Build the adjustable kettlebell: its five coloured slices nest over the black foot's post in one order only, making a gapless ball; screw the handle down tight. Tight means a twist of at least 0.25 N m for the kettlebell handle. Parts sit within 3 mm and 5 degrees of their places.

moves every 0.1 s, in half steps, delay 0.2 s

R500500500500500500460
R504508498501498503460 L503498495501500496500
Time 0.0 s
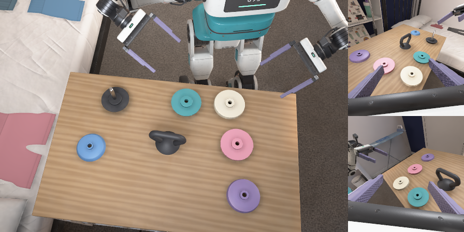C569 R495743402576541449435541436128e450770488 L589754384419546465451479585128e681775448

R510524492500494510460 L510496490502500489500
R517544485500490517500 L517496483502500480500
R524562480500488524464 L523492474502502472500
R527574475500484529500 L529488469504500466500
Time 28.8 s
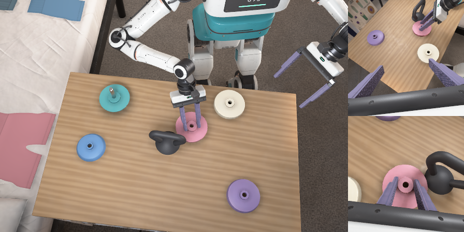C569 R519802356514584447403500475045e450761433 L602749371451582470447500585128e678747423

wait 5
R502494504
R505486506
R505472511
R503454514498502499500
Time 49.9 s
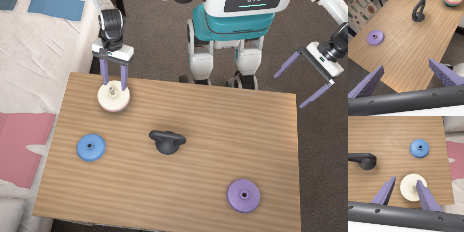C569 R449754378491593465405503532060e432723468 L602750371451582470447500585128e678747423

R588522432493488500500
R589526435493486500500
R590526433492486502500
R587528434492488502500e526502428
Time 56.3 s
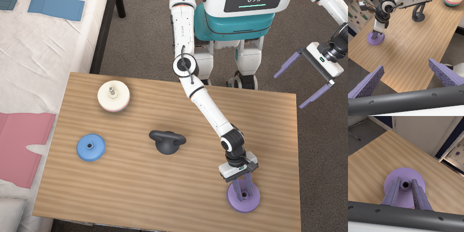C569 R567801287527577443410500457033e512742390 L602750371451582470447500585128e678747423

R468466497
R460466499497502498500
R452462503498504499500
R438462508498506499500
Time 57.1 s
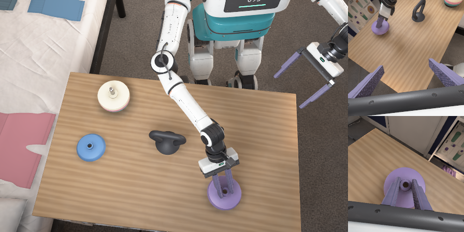C569 R546793289524578442407500462033e493739392 L602750371451582470447500585128e678747423

R408470521498512499500
R406470523498510499500
R409470527498510499500
R409470527498512499500
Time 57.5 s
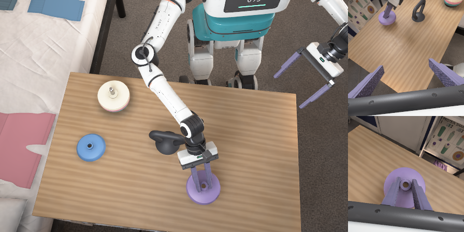C569 R526789294519578440405500470033e476737398 L602750371451582470447500585128e678747423

R410470528498512499500
R410470532499510502500
R410472535499510502500
R412470536498512499500
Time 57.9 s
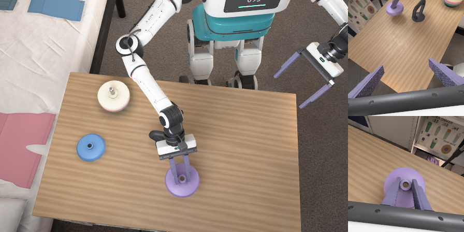C569 R506785300514578438402500478033e462735406 L602750371451582470447500585128e678747423

R414470540498512499500
R416470544497512501500
R417472547499512502500
R419470551500512500500
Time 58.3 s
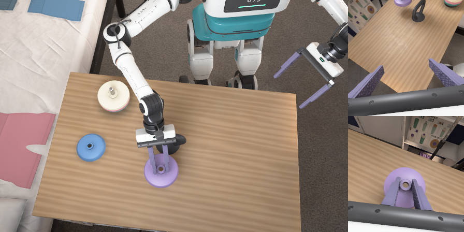C569 R487780308509578438401500486033e451733417 L601750371451582470447500585128e678747423

R422470553498512499500
R426472561497510501500
R429472565499510502500
R432472567500512500500
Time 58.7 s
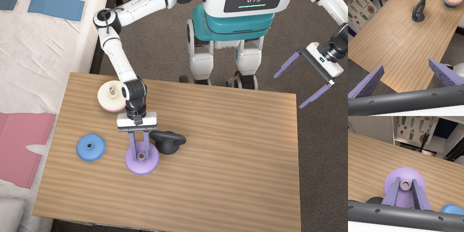C569 R469776319503577437400500495033e442730430 L601750371451582470447500585128e678747423

R432472567498512499500
R434474568498512499500
R435472569499512502500
R445476576499510502500
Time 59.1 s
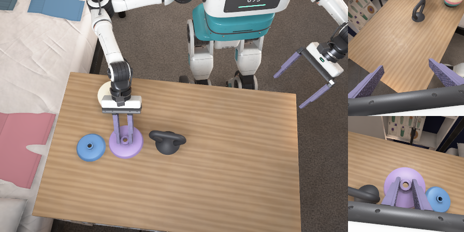C569 R454772333498577437400500503033e435726446 L601750371451582470447500585128e678747423

R452480584500510500500
R465486590500510500500e497486593
R477488593499510502500
R486492595498508499500
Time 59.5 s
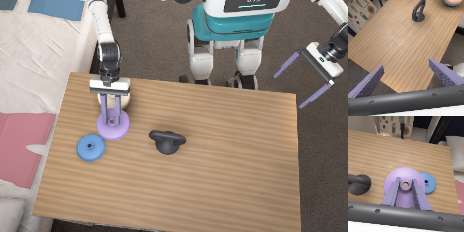C569 R443769350493578437401500511033e432721464 L601750371451582470447500585128e678747423

R489494597500508500500
R490494592500508500500
R491496584500506500500
R494496569500506500500
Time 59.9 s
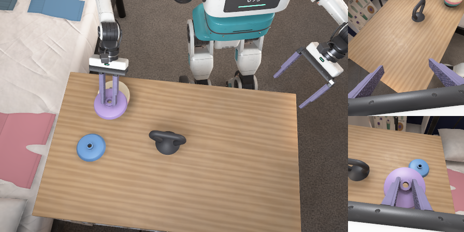C569 R440769371489577438402500517033e435718485 L601750371451582470447500585128e678747423

R496494555
R497492539499502502500
R498492528497502501500e516508530
R500494514e508508513
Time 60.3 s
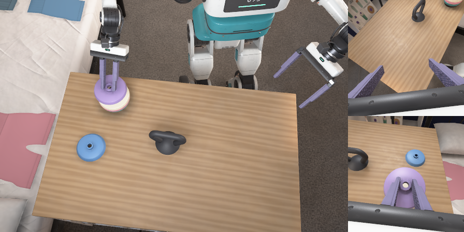C569 R438769384487578438402500521033e441715500 L601750371451582470447500585128e678747423

hold
R502492501
hold
hold
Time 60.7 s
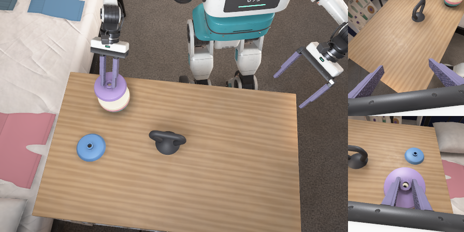C569 R438769387487577438402500522033e442716504 L601750371451582470447500585128e678747423

hold
R501490503
R502488504
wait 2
R502492501
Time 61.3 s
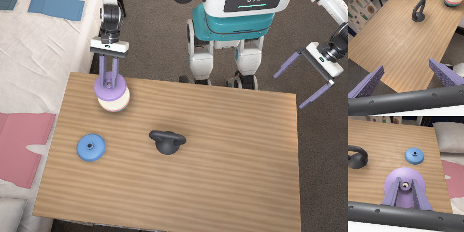C569 R438769387487577438402500522033e443716504 L601750371451582470447500585128e678747423

hold
R502498501
R501508498
R501518498
R502522501
R502524504
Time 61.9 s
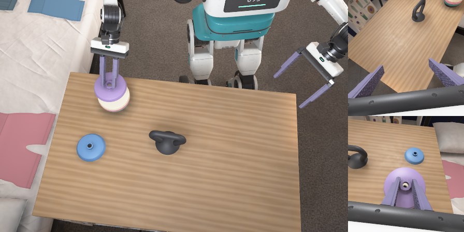C569 R438771387486577438402500522033e442716504 L601750371451582470447500585128e678747423

R502526504
R502526504
R502524504
R502524501
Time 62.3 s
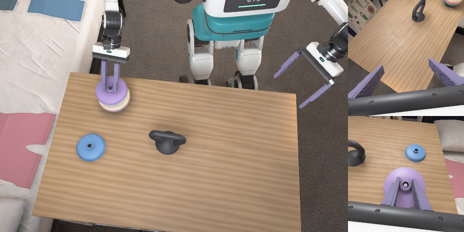C569 R438778386486577438402500522033e442716503 L601750371451582470447500585128e678747423

R501518503
R502512501500500500521
R502504501
hold
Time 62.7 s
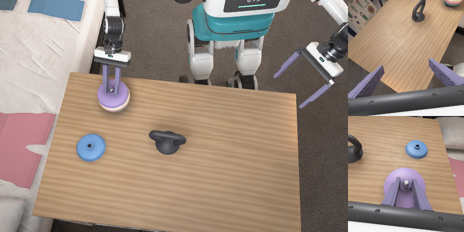C569 R438784386487577438402500522033e441717502 L601750371451582470447500585128e678747423

hold
hold
hold
hold
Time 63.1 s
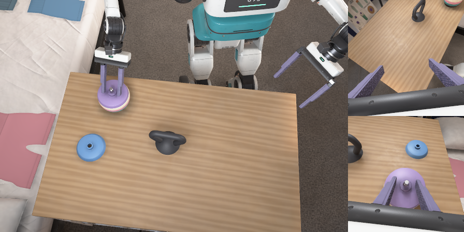C569 R438785386487577438402500521054e441716501 L602750371451582470447500585128e678747423

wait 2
R498484496500502500500
R495470487502504501494
R488466465503504499500
R477476445504506498500
R468496427503508499500e470514421
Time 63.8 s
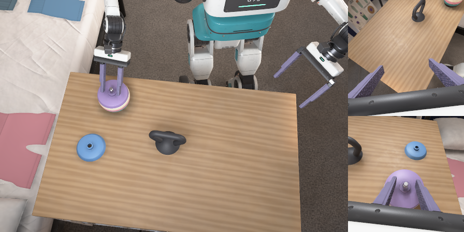C569 R437782385485577438403500523054e441716501 L602750371451582470447500585128e678747423

R463514416503508499500e470524409
R462522411503508499500
R462526411502510501500
R462530413502510501500
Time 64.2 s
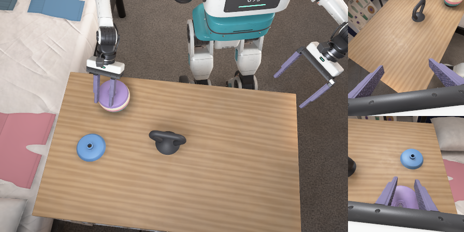C569 R431780371484579442404501528048e435719484 L602750371451582470447500585128e678747423

R462530413502510501500
R465530417502508501500
R467530424502508501500
R474522443502506501500
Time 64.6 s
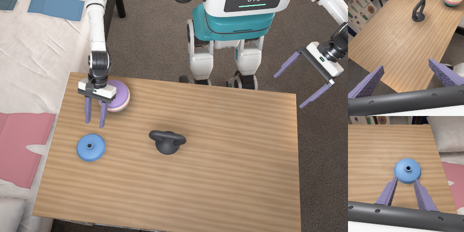C569 R423786351480581445406501534048e432723463 L602750371451582470447500585128e678747423

R482512463500504500500
R490504483
R496502495
hold
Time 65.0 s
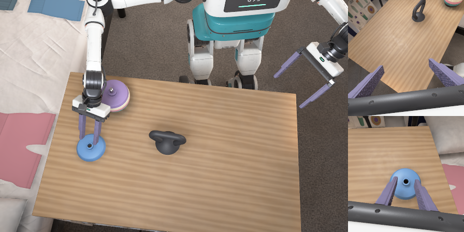C569 R418791339479582447407501538048e434726449 L602750371451582470447500585128e678747423

hold
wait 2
R498500499
R498502499
hold
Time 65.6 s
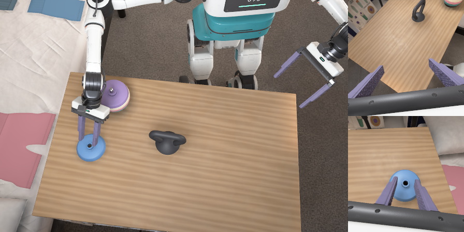C569 R417792338478582447408500538048e434726448 L602750371451582470447500585128e678747423

hold
hold
R498510496
R497522493500496500500
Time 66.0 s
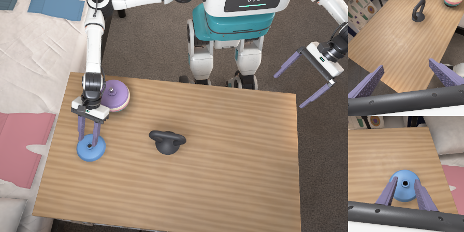C569 R417792338478582447408500538048e434727448 L602750371451582470447500585128e678747423

R495534489
R494540488500496500500
R497536491500496500500
R497524493
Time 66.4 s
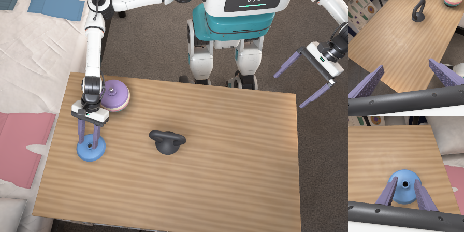C569 R416797336479582446407500536048e435727446 L602750371451582470447500585128e678747423

R498510499
R500504500
hold
R500504500500500500476
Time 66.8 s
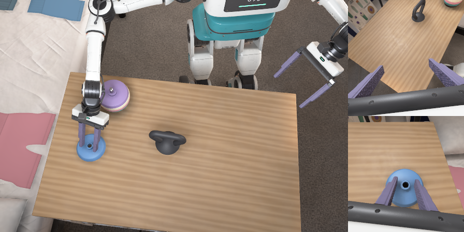C569 R416801335480582446406500535048e436729444 L602750371451582470447500585128e678747423

hold
hold
hold
hold
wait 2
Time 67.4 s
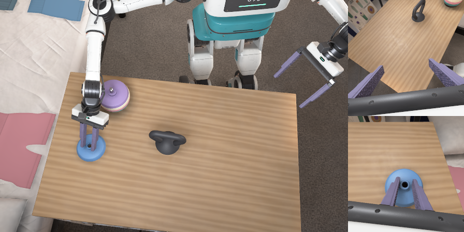C569 R416801335480581446406500535028e436729444 L602750371451582470447500585128e678747423

hold
R503504499502494501500
R503504499502486501500
R503504499501484498500
R503504499501486498500
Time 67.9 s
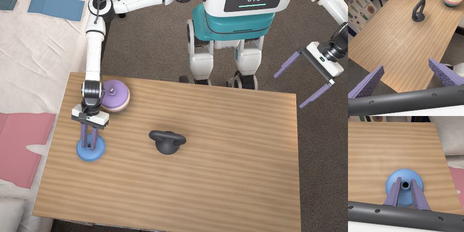C569 R416801335481581445405500532028e435729444 L602750371451582470447500585128e678747423

R502504501500492500490
hold
hold
hold
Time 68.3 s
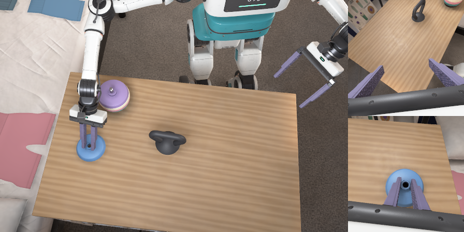C569 R416801335486581444403500524027e435729445 L602750371451582470447500585128e678747423

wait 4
R501496498
R502486501
R502466504
R504444508500502500500
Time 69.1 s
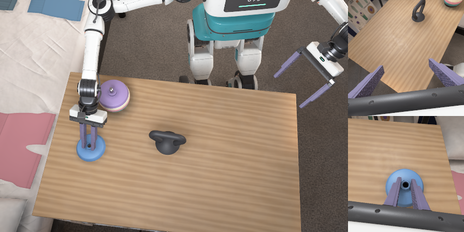C569 R416801335486581444403500524027e435729445 L602750371451582470447500585128e678747423

R510422521497506501500
R519412540497506501500
R522408556497508501500
R527408567497510501500
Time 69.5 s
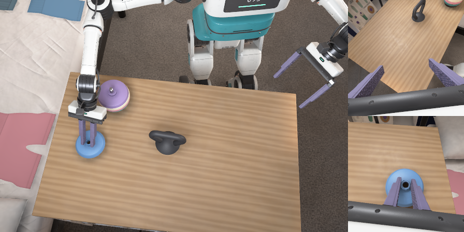C569 R417793337485582445403500526027e434727448 L601750371451582470447500585128e678747423

R531416575497510501500e493488570
R533422579497510501500e497494571
R535438587498510499500
R539452592498512499500
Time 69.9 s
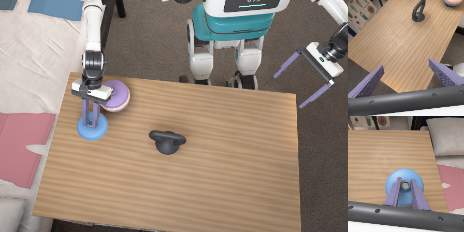C569 R423776351481582446406499533027e432723463 L601750371451582470447500585128e678747423

R541472596498512499500
R540488593497510501500e515498583
R533500583500508500500
R528506565500508500500
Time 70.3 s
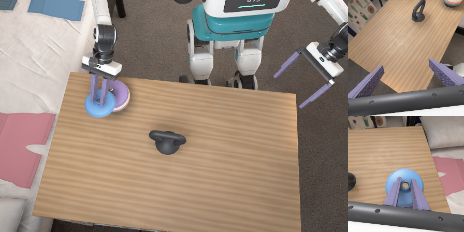C569 R431767371477582448409500541027e434721480 L601750371451582470447500585128e678747423

R520508545
R514504529500502500500
R507498515
hold
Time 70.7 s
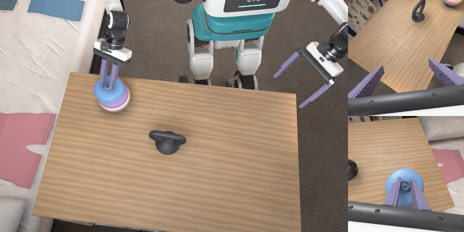C569 R437769385474582449411500546027e437721492 L601750371451582470447500585128e678747423

hold
R500504500
R500514500
R501522503
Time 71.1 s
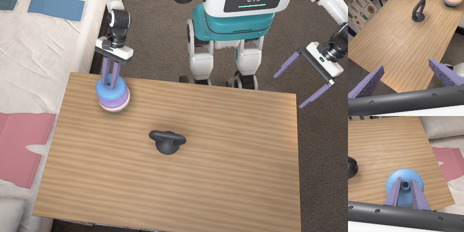C569 R437769387474582449411500546027e437720494 L601750371451582470447500585128e678747423

R502524501
R501526503
R502524501
R501520503
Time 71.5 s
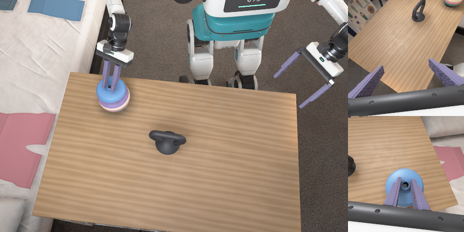C569 R437775387474582449411500546027e438720494 L601750371451582470447500585128e678747423

R502520501499500502521
R502510501
hold
hold
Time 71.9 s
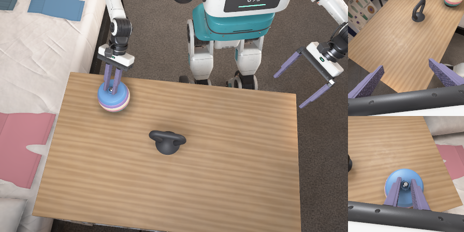C569 R437781387473582449411500546027e438720494 L602750371451582470447500585128e678747423

hold
hold
hold
hold
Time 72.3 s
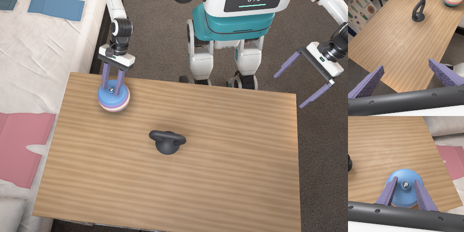C569 R437781387473581449411500546048e438719494 L602750371451582470447500585128e678747423

R502482501499504497500
R505460496497508493500e499510494
R516438487496516488500e492512480
R531428480496522481503e486510461
R544442472494524477500e484508445
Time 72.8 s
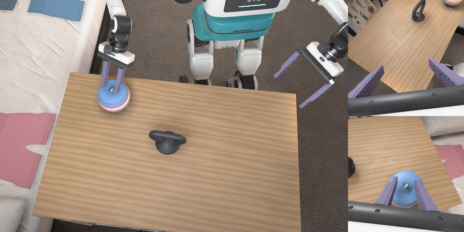C569 R438775386474582449414504550048e438720494 L602750371451582470447500585128e678747423

R550462466494526477500
R553484461493528478500
R556496461491528477500
R559506460493528475500
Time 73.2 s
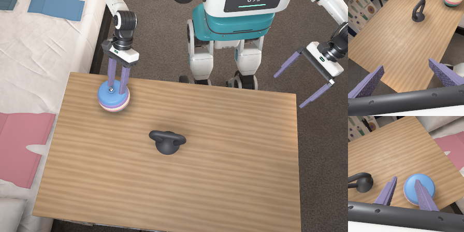C569 R448764380478584450427520565051e434722483 L602750371451582470447500585128e678747423

R557508459493528475500
R558512458493528475500
R560514459491526477500
R560516459491526477500
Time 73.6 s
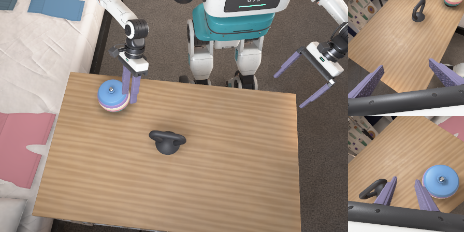C569 R460765371483584449447535577051e432723469 L602750371451582470447500585128e678747423

R562518460493528475500
R560520459493528475500
R560520459493526475500
R560520459493526475500
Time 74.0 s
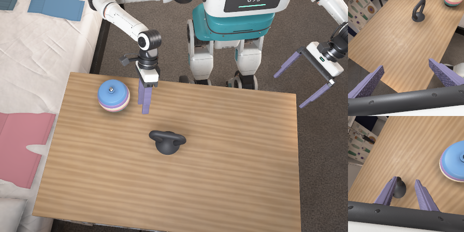C569 R474769362487584448471547583051e433724454 L602750371451582470447500585128e678747423

R560520459491528477500
R560520459493528478500e520508439
R555518463493524478500e523506445
R542512471494518484500e517506461
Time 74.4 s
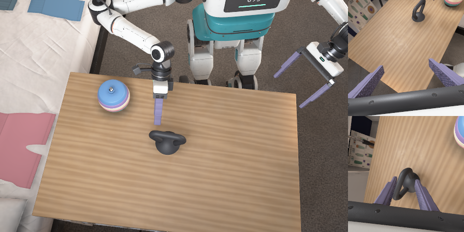C569 R487774353491583445498555584051e437726441 L602750371451582470447500585128e678747423

R527510482496512488500
R512504489497506493500
hold
hold
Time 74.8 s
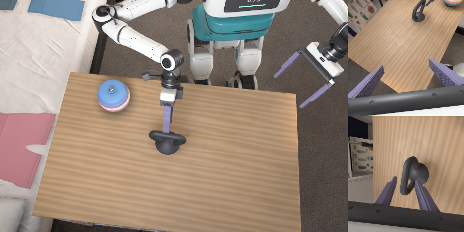C569 R495776347493582444515557581051e441728431 L602750371451582470447500585128e678747423

hold
R500510493
R500524483
R497534476
R497538473
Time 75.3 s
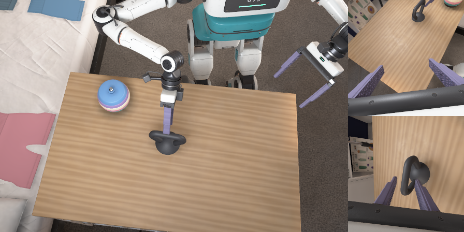C569 R495778346493582443515557581051e441728431 L602750371451582470447500585128e678747423

R498536474
R499534477
R498528482
R496522485
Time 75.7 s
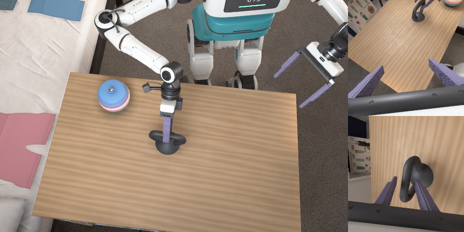C569 R494786340493582444515557581051e442731428 L602750371451582470447500585128e678747423

R498512492
R499504497
hold
R500500500500500500460
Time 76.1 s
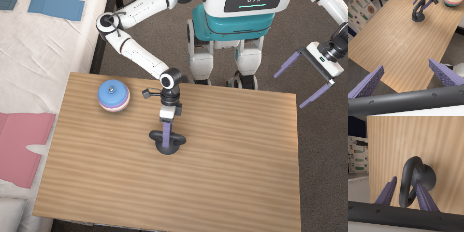C569 R494790337493582444515557581051e443732427 L602750371451582470447500585128e678747423

R500500500500500500460
R500500500500500500460
hold
R500500500500500500467
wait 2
